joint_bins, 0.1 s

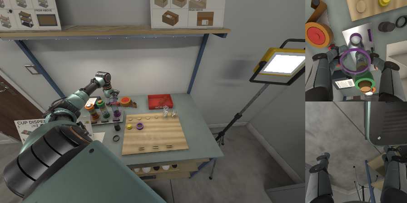R joints -25 3 45 1 -12 -87, 74 -278 542, 14 -4 -99, 5 100 -4, 126, tips 0 -75 146, 12 74 147, -12 74 147. L joints 12 65 70 63 -93 5, 420 653 1024, 0 0 -100, -92 -40 0, 42, tips 0 30 145, 12 -29 146, -12 -30 146. Torso joints 833. Base. Head 35 43. Camera 119 49 1599, 60 42 -69, 57 -82 0

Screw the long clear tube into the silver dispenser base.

128 128 128 128 128 128 255 128 128 128 128 128 128 128 128 128 128 128 128 129 129 84 55 128 128 128 128 128 128 128 128 128 128 128 128 128 128 128
